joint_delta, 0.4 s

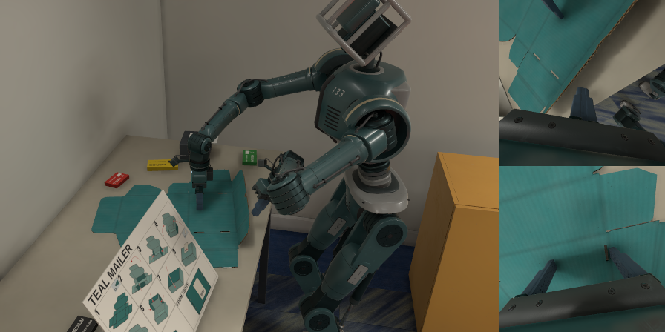R joints 73 14 -96 67 78 -74 55, 524 -62 15, 1 0 -100, 1 -100 0, 100. L joints 72 34 -112 131 29 -82 44, 344 85 55, 47 -7 -88, -81 -43 -40, 0. Torso joints 426. Base. Camera 499 1432 986, -8 -87 -49, -100 8 3

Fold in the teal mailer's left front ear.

R491498494492499504496501 L400596451490231452744501 T498 B500500500
